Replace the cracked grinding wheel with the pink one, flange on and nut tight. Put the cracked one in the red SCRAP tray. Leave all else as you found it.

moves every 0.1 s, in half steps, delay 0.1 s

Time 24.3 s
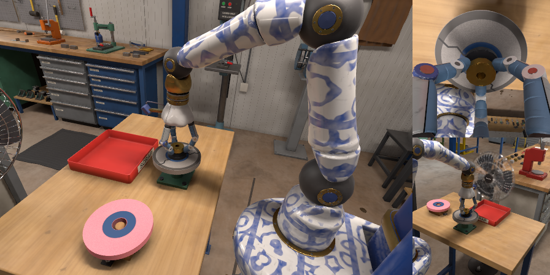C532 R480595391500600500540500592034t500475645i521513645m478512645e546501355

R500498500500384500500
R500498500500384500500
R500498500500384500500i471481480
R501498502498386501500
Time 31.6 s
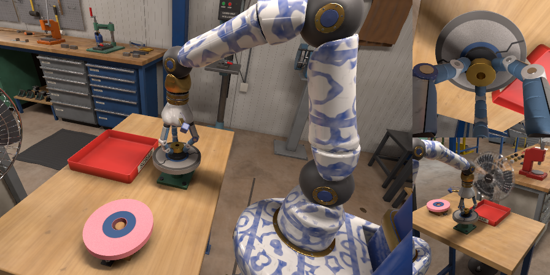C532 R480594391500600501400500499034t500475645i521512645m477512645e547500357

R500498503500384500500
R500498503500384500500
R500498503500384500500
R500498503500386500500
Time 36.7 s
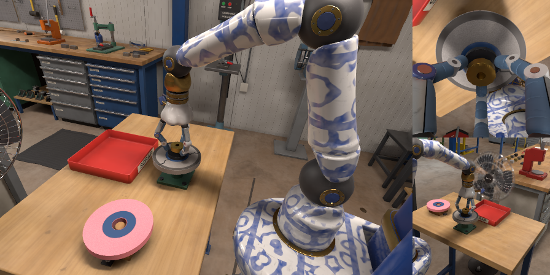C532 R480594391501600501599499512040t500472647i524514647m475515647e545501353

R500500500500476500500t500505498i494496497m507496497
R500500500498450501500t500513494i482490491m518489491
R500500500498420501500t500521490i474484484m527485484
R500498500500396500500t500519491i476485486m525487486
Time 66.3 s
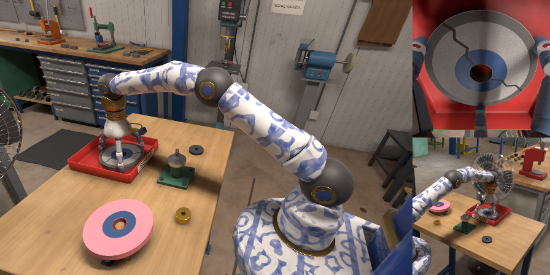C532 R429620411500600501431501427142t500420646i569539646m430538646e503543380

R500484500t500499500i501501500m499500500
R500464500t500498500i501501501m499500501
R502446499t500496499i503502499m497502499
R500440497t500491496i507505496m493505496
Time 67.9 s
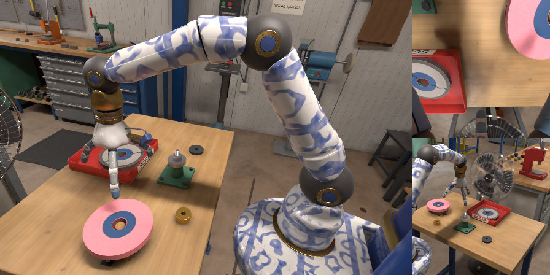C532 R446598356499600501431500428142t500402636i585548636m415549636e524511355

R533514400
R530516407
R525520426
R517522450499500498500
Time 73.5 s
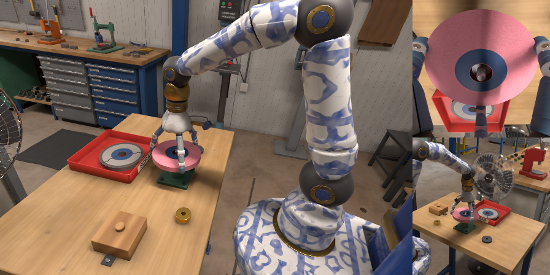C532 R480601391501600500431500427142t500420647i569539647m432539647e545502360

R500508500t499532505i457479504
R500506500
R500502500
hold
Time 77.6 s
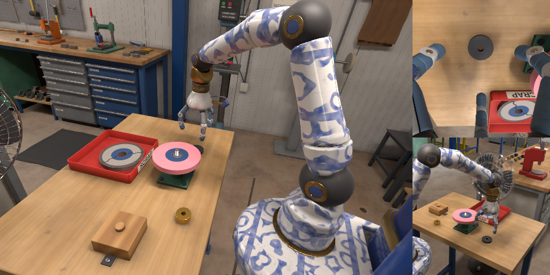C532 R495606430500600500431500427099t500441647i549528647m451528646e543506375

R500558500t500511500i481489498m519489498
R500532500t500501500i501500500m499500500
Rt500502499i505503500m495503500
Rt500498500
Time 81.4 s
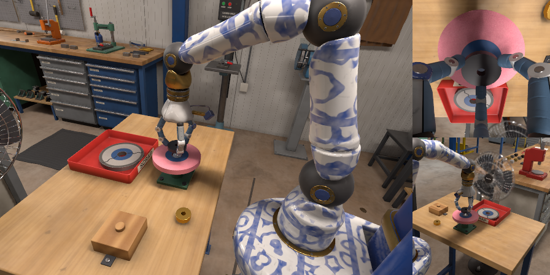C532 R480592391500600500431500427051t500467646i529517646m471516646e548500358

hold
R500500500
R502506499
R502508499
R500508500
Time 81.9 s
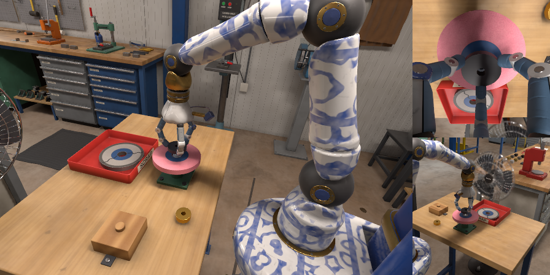C532 R480594391500600500431500427051t500467646i529517646m471516646e548500358

R500508500
R500508500
R500508500
R500510500
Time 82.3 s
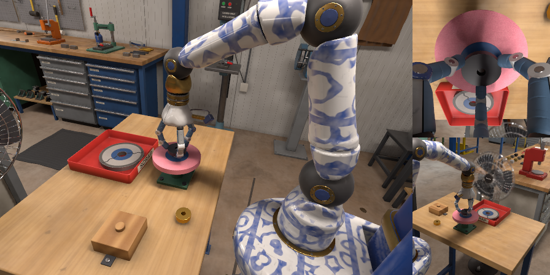C532 R480596391500600500431500427051t500467646i529517646m471516646e547501358

R500510500m534481481
R500508500
R500508500
R500508500
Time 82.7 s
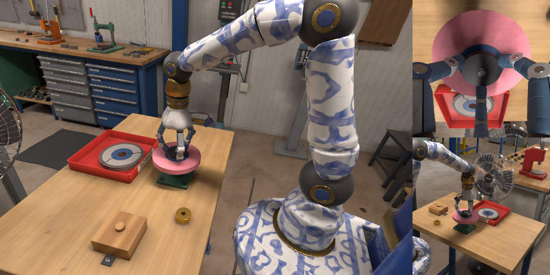C532 R480598391500600500431500427051t500467646i529517646m471517646e546501359

R500506500
hold
R500498500
hold
hold
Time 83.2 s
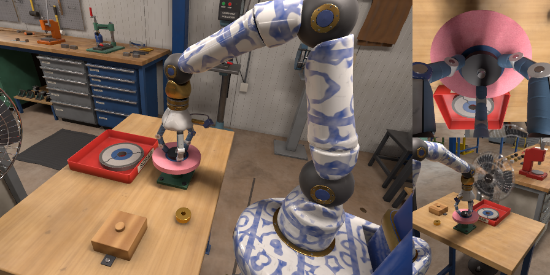C532 R480599391500600500431500427052t500466646i530517646m471517646e546501359

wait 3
Rt500525490i467483483m532481483
R500500500t500512496i483491494m516490494
Rt500499500i500500501m500500501
Ri501500500m499500500
R500496500t500499500i501501500m499501500
R500472500t500499500i501501500m499501500
R500448497t500498500i502502500m498502500
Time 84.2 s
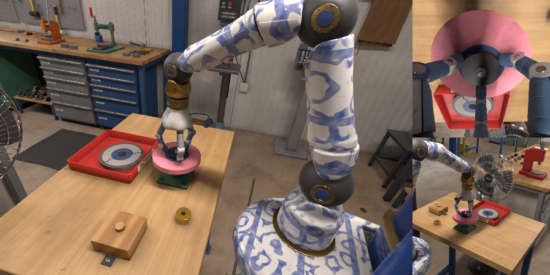C532 R480594391499600500431500427056t500464646i532518646m469518646e547501358

R507452482t500491500i508505500m492505500
R510470463t500490500i509505500m491505500
R513484438499500498500i507504500
R518494417m496502500
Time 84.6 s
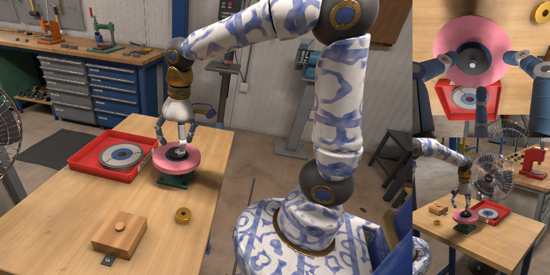C532 R482588380500600500431500427075t500454646i540523646m461523646e553499354

R520508407
R520520407
R520532410
R518544417
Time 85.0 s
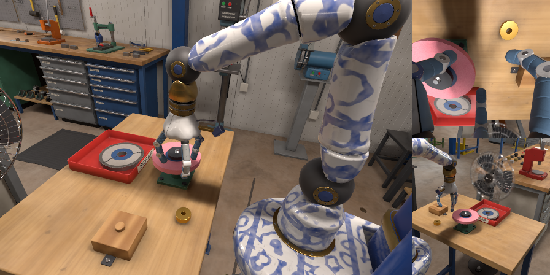C532 R486593362500600501431500427077t500454646i540523646m460523646e559497348

R516560431
R512570446
R508566467
R504554485
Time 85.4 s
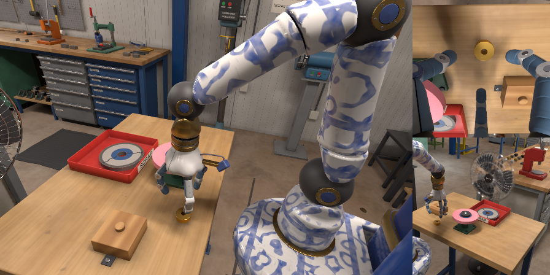C532 R489607350500600500431500427077t500454646i540523646m460523646e555498348

R502530496500500500500
hold
R500498500
hold
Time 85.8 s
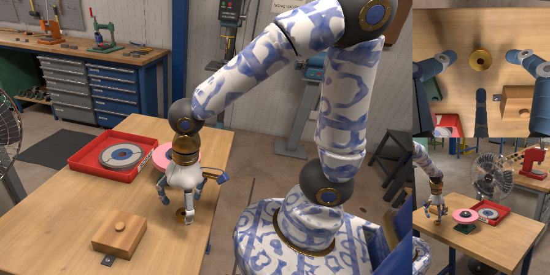C532 R489611349500600500431500427077t500454646i540523646m460523646e553498348

hold
hold
R501516502t500505500i495497500m505497500
R501534502t500511500i490495500m510494500
R500538503t500512500i490494500m510494500
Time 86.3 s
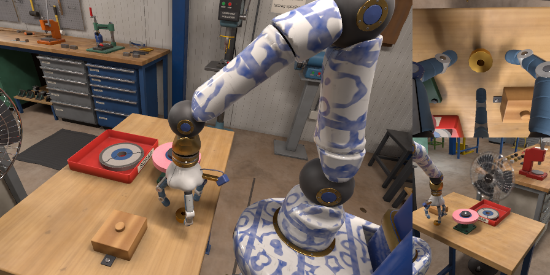C532 R489614349500600500431500427068t500458646i537521646m463521646e551499349

R501534502t500511500i490494500m510494500
R500524500t500511500i490494500m510494500
R500514500t500511500i490494500m510494500
Rt500502501i498499500m502499500
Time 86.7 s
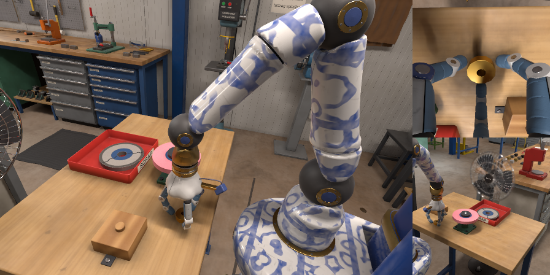C532 R489620350500600500431500427038t500473646i524514647m476513647e546500350

R500502500t500506498i491495496m509495496
Rt500516492i479488488m521488488
Rt500526486i468482479m532482479
Rt500526486i468482479m532482479
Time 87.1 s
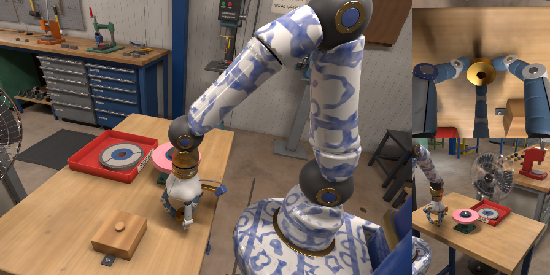C532 R489621350500600500431500427034t500475645i522513645m478513645e546500350

Rt500525487i469482480m531482480
hold
Rt500524488
R500496500
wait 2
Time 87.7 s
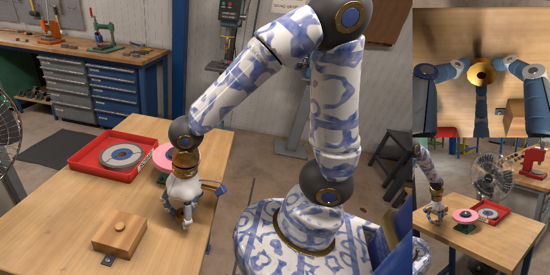C532 R489620350500600500431500427034t500476645i522513645m478513645e546500350

hold
R501476502500484500500
R501452504500466500500
R498430514500450500500
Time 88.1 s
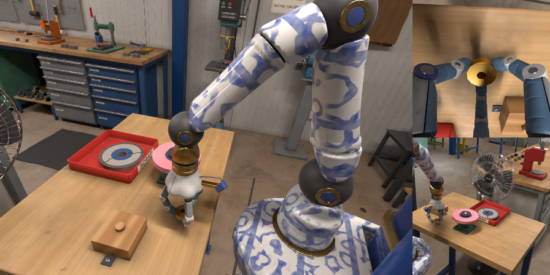C532 R489613350500600500445500416034t500475645i522513645m478513645e550499350

R492418526500436500500
R488418541500430500500
R488424554500428500500
R485436566500428500500
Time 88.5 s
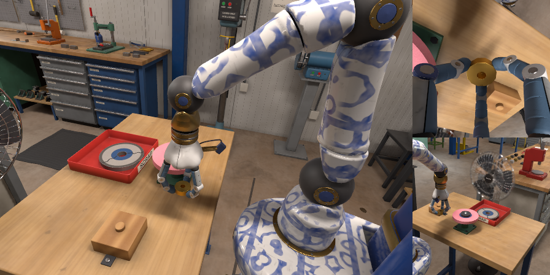C532 R487598359500600500488500401034t500475645i522513645m478513645e559497348

R482446576500428500500
R481458584500428500500
R480468587500428500500
R481482584500428500500
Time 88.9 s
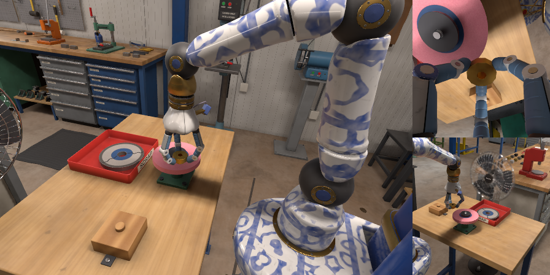C532 R482587379500600499548499412034t500475645i522513645m478513645e555498352

R483494578501432502500
R486508558501444502500
R492516539503458500500
R496516521503478500500
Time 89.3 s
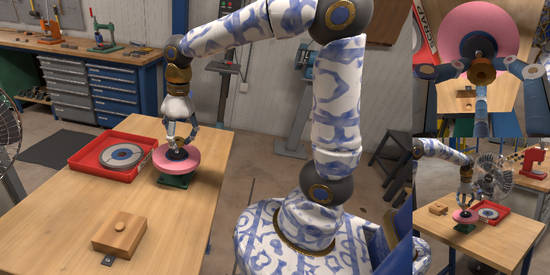C532 R480589390501600500576499435034t500475645i522513645m478513645e550500358

R499512506
R502506499
hold
hold
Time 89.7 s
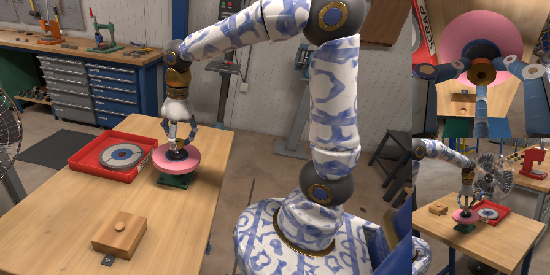C532 R480591391500600500578500437034t500475645i522513645m478513645e549500359

R498504501
R498510501
R500512503
R501508502t500524487i470481480m530481480
R502504499
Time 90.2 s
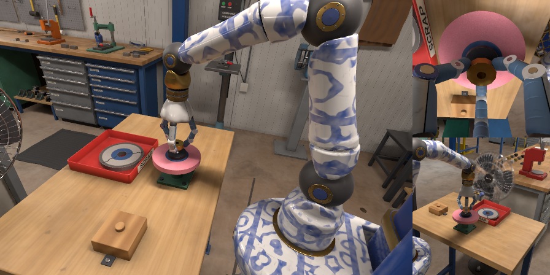C532 R480593392500600500578500437034t500475645i522513645m478512645e548501359

R502502499500508500500
R500502500500546500500
R500498503500586500500
R501498502500604500500
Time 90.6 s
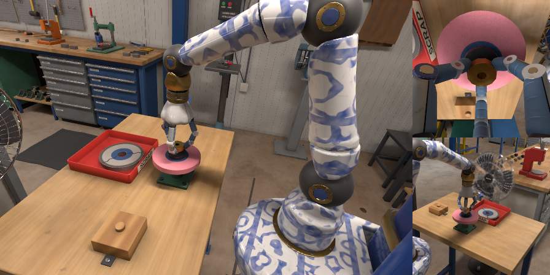C532 R480593391500600501561500421034t500476644i522513645m478513645e548500359

R501498502500610500500
R503498500498608501500
R503498500498608501500
R503498500499608498500
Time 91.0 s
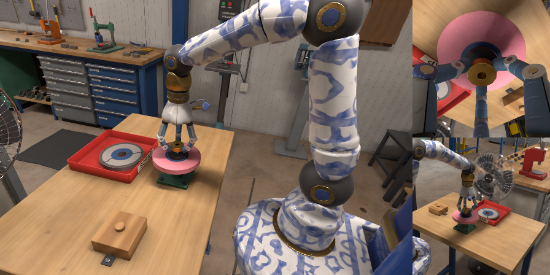C532 R480593391499600500483500401034t500476644i522513645m478513645e548500358

R502498499499610498500
R502498499500608500500
R502498499500608500500
R502498499500608500500
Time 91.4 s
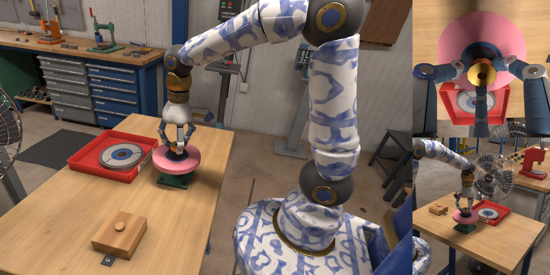C532 R480594391500600501416500446034t500476644i522513645m478513645e548500357

R502498499500608500500
R500498497500608500500
R500498497500608500500
R499498498500606500500
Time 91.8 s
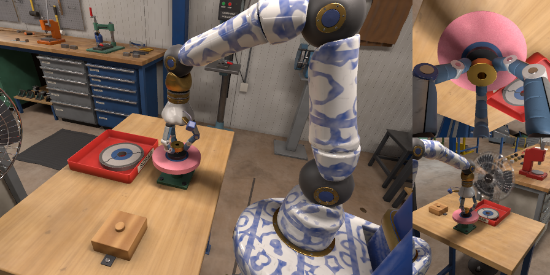C532 R480594391500600500403500526034t500476644i522513645m478513645e547500356

R499498498500608500500t500523489i470481481m531480479
R499498498500608500500
R499496498500608500500
R499498498500608500500
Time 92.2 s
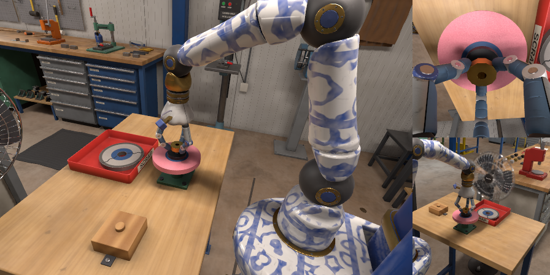C532 R480594391500600500454500589034t500476644i522513645m478513645e546500355

R497498500500608500500
R497496500500608500500
R497496500502608499500
R497498500502608499500
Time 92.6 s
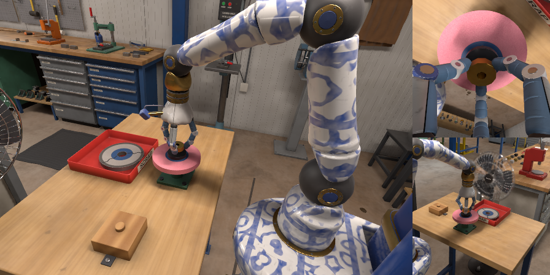C532 R480594391500600499534500594034t500476645i521513645m478513645e545501354

R497498500500608500500
R498496501500608500500
R498496501502608499500
R498496501502608499500
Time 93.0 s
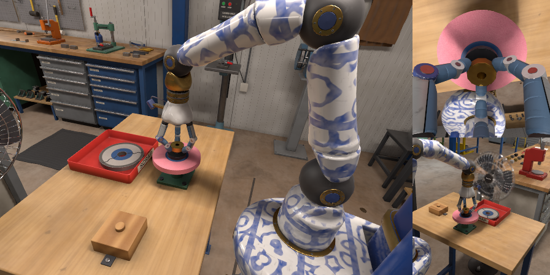C532 R480594391500600500592500539034t500476645i522513645m478513645e545501352

R498496501500602500500
R498496501500562500500
R498496501500522500500
hold
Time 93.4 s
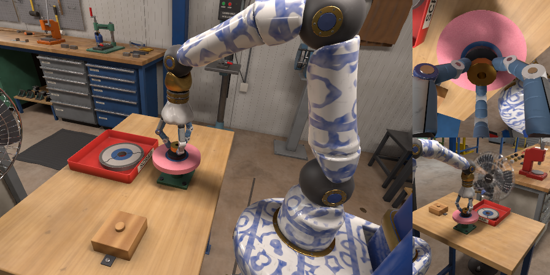C532 R480594391500600500598500481034t500476645i522513645m478513645e545501352

hold
R500498500500500500500
hold
hold
hold
R500498500500500500500
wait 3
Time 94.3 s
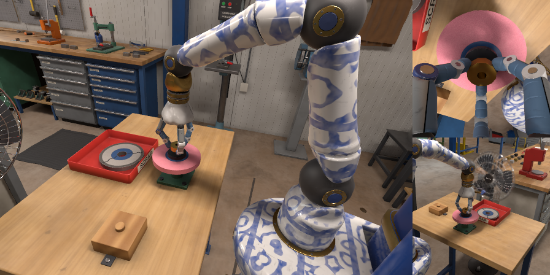C532 R480594391499600501598501480034t500476645i522513645m478513645e545501352

Rt500522489i471482482m531482480
R498498501t500511495i485491493m516490492
R498498501499494498500t500499500i499500500m500500501
R498498501499474498500i501500500m499500500
R498498501500450500500t500499500i501500500m499501500
R500498500498424501500t500498500i502500500m499501499
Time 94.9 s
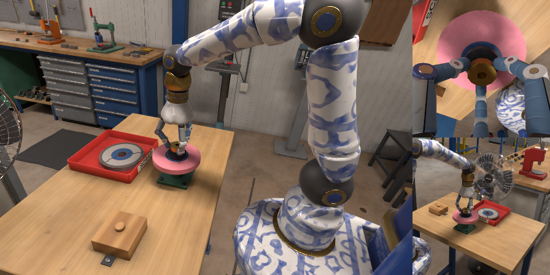C532 R480593391500600501600500500039t500474645i523515646m475514646e545501352

R502498499498400501500t500497500i503500500m499502499
R503500500500390500500t500496500i503501499m499502499
R502500499500388500500t500498500i503501500m498502500
R500500500500388500500t500497501
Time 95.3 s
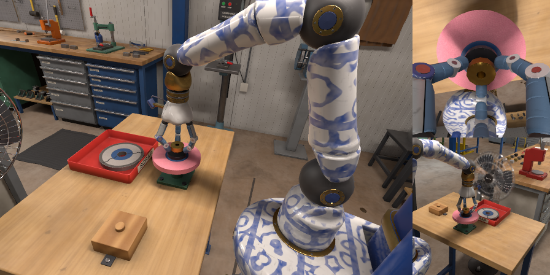C532 R480593391500600500569500572045t500470645i526515645m473516646e545501353

R501500502501390502500t500497501i502501501m498501501
R500500500498390501500t500497501i502501501m498501501
R500498500500388500500t500498501
R500498500500390500500
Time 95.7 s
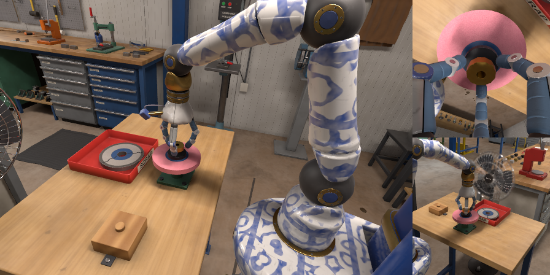C532 R480593391500600500491500600050t500467646i528516646m471517647e546500354

R502500499500390500500t500499500
R500500500498390501500t500499500
R500498500498390501500
R500498500500388500500
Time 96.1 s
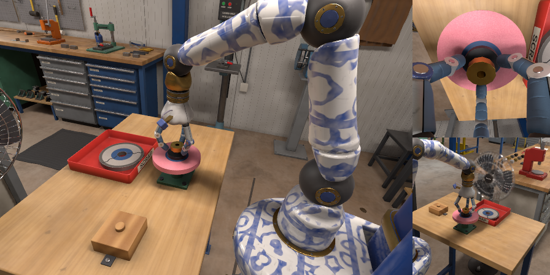C532 R480593391500600500413500550051t500466646i529517647m471517647e547500356

R500500500501390502500
R500500500500390500500
R501500502500388500500
R500500500500388500500
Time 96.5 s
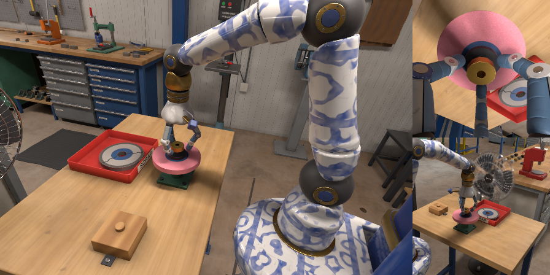C532 R480593391500600500403500478051t500466646i529517647m471517647e547500357

R500498500500390500500
R500498500500390500500
R500500500498390501500
R500500500498388501500
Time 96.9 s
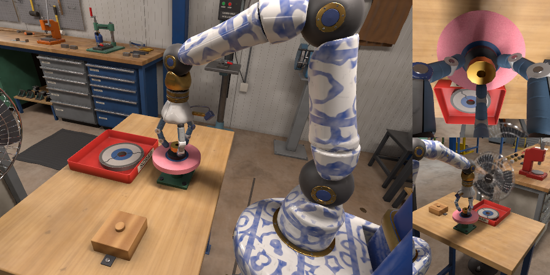C532 R480593391500600500462500408051t500466646i529517647m471517647e548500358

R500500500501388502500
R500500500501390502500
R500498500500390500500
R500498500500388500500
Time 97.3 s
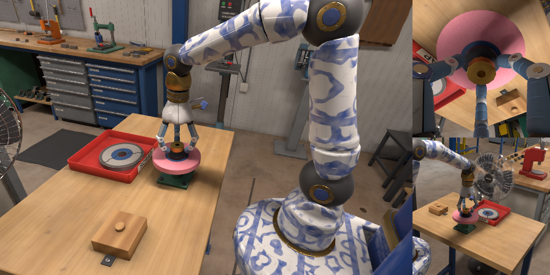C532 R480593391500600500535500406051t500466646i529517647m471517647e548500359

R500500500500396500500
R500500500500434500500
R500500500
hold
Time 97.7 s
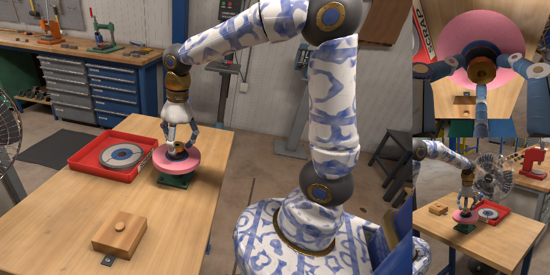C532 R480593391501600500576500435051t500466646i529517647m471517647e549500360

hold
Rt500502500i498499500m502498500
Rt500508500i496498500m504497500
Rt500510500m504497500
R500500500498504501500t500504500i496498500m505498500
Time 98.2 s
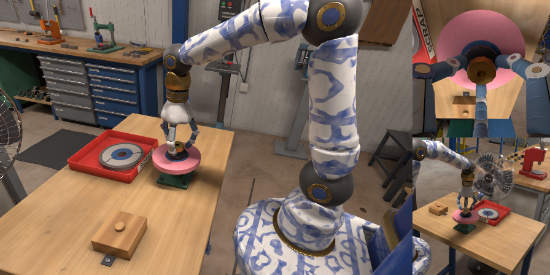C532 R480593391501600500575500434042t500473646i526515647m474515647e549500360

R500500500500524500500t500501500i496497500m505498500
R503500500500548500500t500499500i496497500m505498500
R500500500500578500500t500505498i495497498m505496498
R500500500500602500500t500516494i482491492m517489491
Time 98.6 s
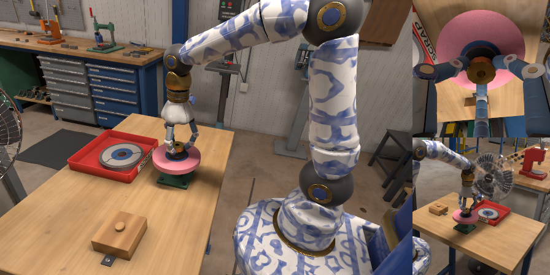C532 R480593391500600500547500412038t500472647i524512647m477514647e549500359

R500500500500610500500t500525488i471486483m528482482
R500498500500612500500t500525488i470485482m529481481
R500498500499612498500i471486483m528482482
R500498500499610498500t500523489i472485484m527482483
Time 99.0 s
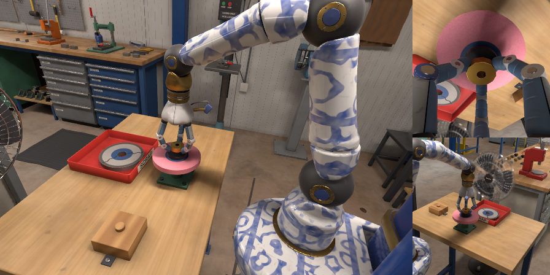C532 R480593391500600500465500406035t500475646i522513646m478513646e548500358

R500498500502612499500i473485484
R500498500502612499500
R500498500500612500500
R500498500500612500500
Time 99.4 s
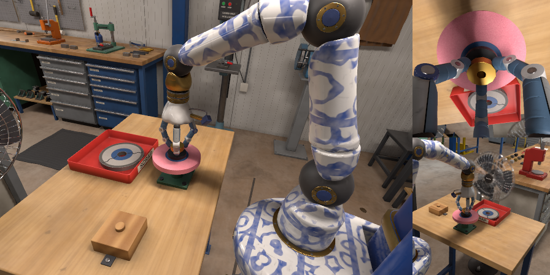C532 R480594391500600500406500465035t500475646i522512646m478513646e548500357

R500498500499612498500t500522490i473486485m526483484
R498498501499612498500
R498498501500612500500i474486485m526482484
R500498500500612500500
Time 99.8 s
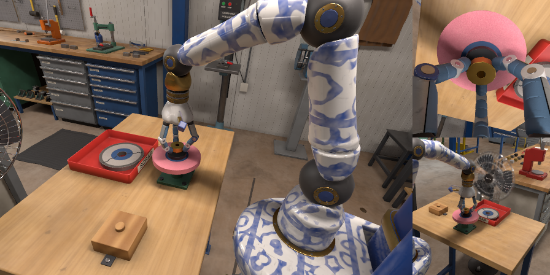C532 R480594391500600500412500548035t500475646i522512646m478513646e547500356

R500498500500612500500
R500498500500612500500
R500498500500612500500
R500498500500612500500
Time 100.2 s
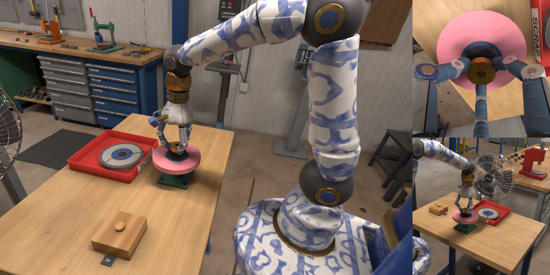C532 R480594391500600500479500598035t500475646i522513646m478513646e546500355

R500498500500612500500
R500498500500612500500
R500498500499612498500
R500498500500612500500
